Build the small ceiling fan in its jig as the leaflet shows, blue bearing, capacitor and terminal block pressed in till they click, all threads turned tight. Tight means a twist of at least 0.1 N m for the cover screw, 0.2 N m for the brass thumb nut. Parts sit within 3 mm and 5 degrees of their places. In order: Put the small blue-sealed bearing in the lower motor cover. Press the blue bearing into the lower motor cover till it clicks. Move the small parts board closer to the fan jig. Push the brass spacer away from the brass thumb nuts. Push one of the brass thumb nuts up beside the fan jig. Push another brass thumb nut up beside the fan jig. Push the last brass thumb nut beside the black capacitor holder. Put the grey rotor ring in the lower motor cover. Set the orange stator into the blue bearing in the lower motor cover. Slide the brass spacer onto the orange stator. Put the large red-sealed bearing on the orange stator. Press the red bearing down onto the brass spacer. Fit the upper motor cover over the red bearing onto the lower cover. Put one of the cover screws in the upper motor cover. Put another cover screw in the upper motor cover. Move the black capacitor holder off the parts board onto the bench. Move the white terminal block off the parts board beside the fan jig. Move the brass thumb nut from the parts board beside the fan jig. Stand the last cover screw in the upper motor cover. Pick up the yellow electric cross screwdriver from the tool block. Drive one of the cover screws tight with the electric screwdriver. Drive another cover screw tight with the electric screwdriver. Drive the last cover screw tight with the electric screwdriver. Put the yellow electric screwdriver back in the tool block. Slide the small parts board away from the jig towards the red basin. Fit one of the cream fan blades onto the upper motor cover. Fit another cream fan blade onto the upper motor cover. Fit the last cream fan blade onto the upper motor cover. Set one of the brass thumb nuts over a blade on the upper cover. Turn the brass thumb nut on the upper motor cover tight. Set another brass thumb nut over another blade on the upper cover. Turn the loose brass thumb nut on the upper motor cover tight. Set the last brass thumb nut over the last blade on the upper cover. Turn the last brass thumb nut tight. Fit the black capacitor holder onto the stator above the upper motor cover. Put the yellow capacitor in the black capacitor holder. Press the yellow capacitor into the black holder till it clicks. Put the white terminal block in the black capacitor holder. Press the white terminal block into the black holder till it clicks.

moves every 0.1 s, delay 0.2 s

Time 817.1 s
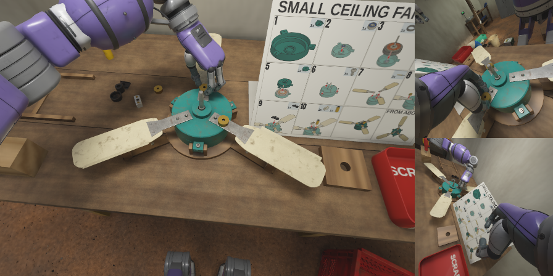C563 R606539287501600500441500581016t517525606i517569608m506544574r490540566e618518201 L495597336500600500421500561020t514470624i524436626m506435625r490460558e427552303 E506561

L500500500501452500500t500503500i500497500m500497500e462502482
L500500500501448500500
L500500499500447499500t501502500i500498500r500500501
L501500499500449499500t501502500m500501500r500501503e484512485
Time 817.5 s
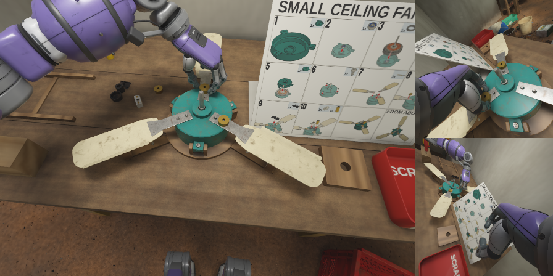C563 R606539287501600500441500581016t517525606i517569608m506544574r490540566e618518201 L494597336499600500401499515025t514471624i525432626m507432625r490459560e415554297 E506561

L501500499500448499500t501500500i499502500m500501500r500501506
L501499500501454499500t500496500i499506500m500505500
L501499500501461499500m500505500
L500500500500477500500i500506500m500505500
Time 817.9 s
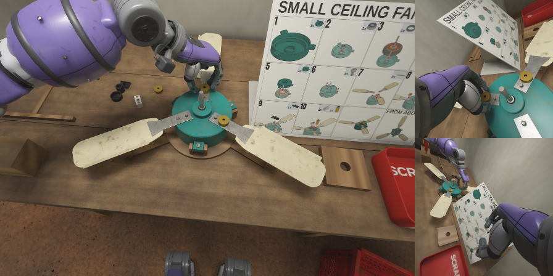C563 R606539287501600500442500581016t517525606i517569608m506544574r490540566e618518201 L495597336499600500417499444028t515474624i524431626m507431625r490460563e407557292 E506561

L500501500500493500500t500497500i500501499m500501500
L499501501500510500500t501496499i499504499m500503499
L499501500500523500500t502488496i499507497m499506497r500499498
L499501500500536501500t502482494i498511497m499509496r500500497
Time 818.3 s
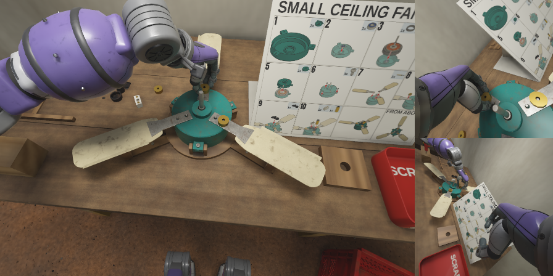C563 R606539287501600500442500581016t517525606i517569608m506544574r490540566e618518201 L495596336500600500442500419021t515471624i524436626m507435626r490460566e410560292 E506561

L499501500500545501500r500500497
L499500501499550500500i498512497r500500497
L499500501499552499500t500484495r500500497
L500500501499553499500r500500497
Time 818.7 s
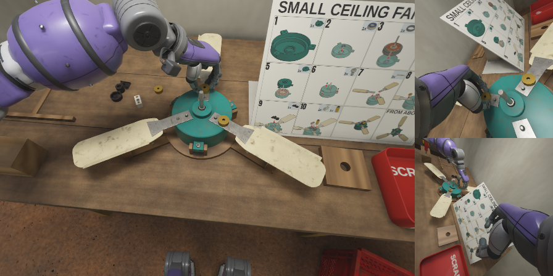C563 R606539287501600500441500581016t517525606i517569608m506544574r490540566e618518201 L495597336499600500412499452018t516468623i524435625m506436625r490460563e407556292 E506561

L500500500500554500500r500499497
L500500500500550500500
L500500500500542500500r500499498
L500499500500527500500t501492498i499505499m500504499r500500499
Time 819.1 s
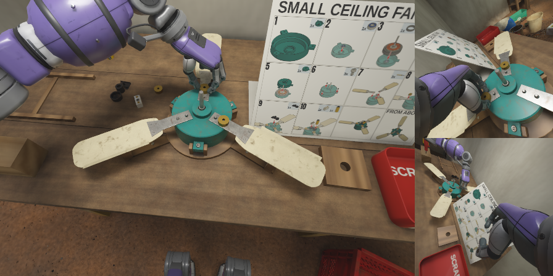C563 R606539287501600500442500581016t517525606i517569608m506544574r490540566e618518201 L495597336500600500403500524017t515468624i524436626m506436625r490459559e417555298 E506561

L500499500500511500500t501500500i500499500m500500501r500501501
L500499500500494500500t500501500i500499500m500499500
L500499500500479500500t500501500i500498500m500498500
L499500500500465500500t500501500i500498500m500498499e468504487
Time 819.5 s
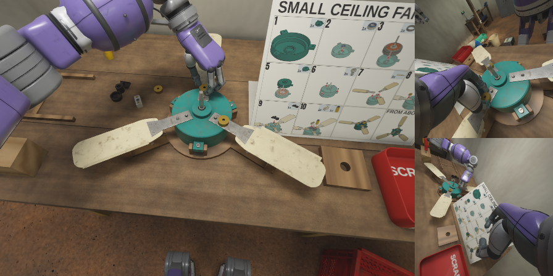C563 R606539287501600500442500581016t517525606i517569608m506544574r490540566e618518201 L495597336500600500421500561019t515469624i524435626m505435625r490459558e427553302 E506561

L499500500501455500500t501502500i500497500m500497500
L499500499501449500500t501503500i500497500
L500500499500448499500t500502500
L501500499500449499500m500501500
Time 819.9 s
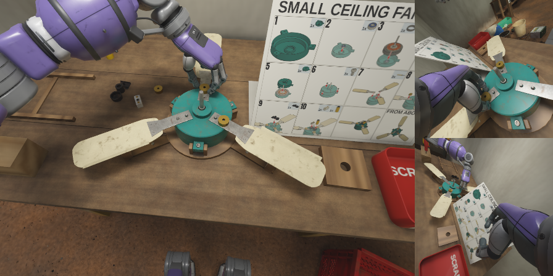C563 R606539287501600500441500581016t517525606i517569608m506544574r490540566e618518201 L494597336499600500402499521024t515471624i524432626m506432625r490460559e416554298 E506561

L501500499500449499500t500501500m500501500r500500503
L501500499500451499500t500497500i500507499m501504500r500500507
L501500500500457499500t500496500i500508499m501504500
L501499501500469500500m501505500
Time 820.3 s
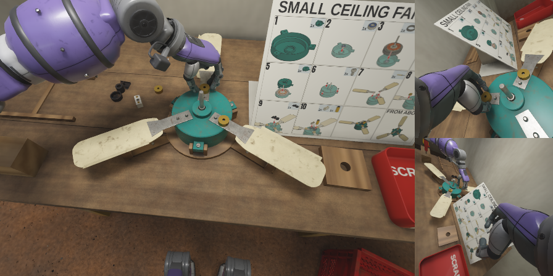C563 R606539287501600500442500581016t517525606i517569608m506544574r490540566e618518201 L495597336499600500413499451027t515473624i524430626m506432625r490460560e407555292 E506561

L500500501t500497501i499500500m500499500
L499501500500503500500t501496499i499503499m500502499
L499501500500518500500t502488496i499507498m499506497r500500497e492492499
L499501501500531500500t502482493i499511496m499510496
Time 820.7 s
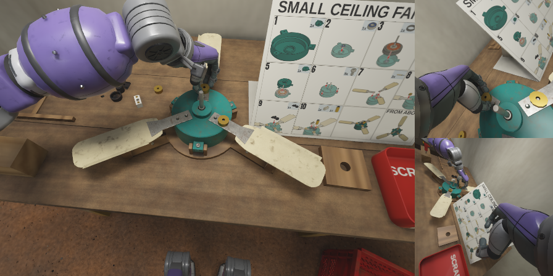C563 R606539287501600500441500581016t517525606i517569608m506544574r490540566e618518201 L495596336500600500442500418021t515471625i524436626m507435626r490460566e410559292 E506561

L499501500500542500500r500500497
L499500500500549500500t500483494i498511497r500500497
L499500501500551500500
L500500501499553500500t500484495i498512497r500500497
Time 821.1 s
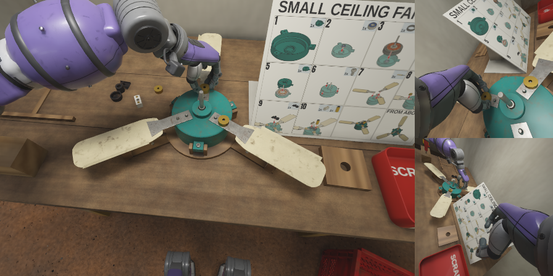C563 R606539287501600500441500581016t517525606i517569608m506544574r490540566e618518201 L495597336500600500415500447017t516468623i524436625m506436624r490460563e407555292 E506561

L500500501499553500500r500499497
L500500500500553499500
L500500500500545499500r500499497
L500499500500534500500
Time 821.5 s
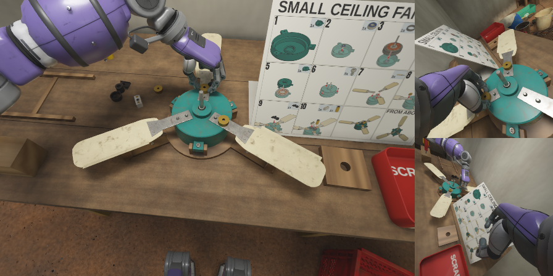C563 R606539287501600500442500581016t517525606i517569608m506544574r490540566e618518201 L495597336499600500401499517017t515468624i524436625m506436625r490459559e415553298 E506561

L500499500500519501500
Lt502483494r500499499
L500500500500501500500
hold
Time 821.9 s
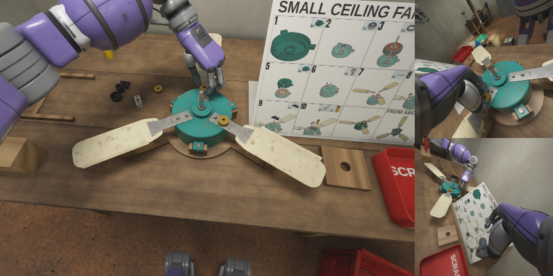C563 R606539286501600500442500581016t517525606i517569608m506544574r490540566e618518201 L495597336500600500422500562017t514469624i524437625m506436625r490458556e427552303 E506561

hold
L500499500500498500500t501488496i498507498m500506498
L499499500501494500500t500496499i500502499m500502499
L499499500501485500500t500501500i500499500m500499500e483500495
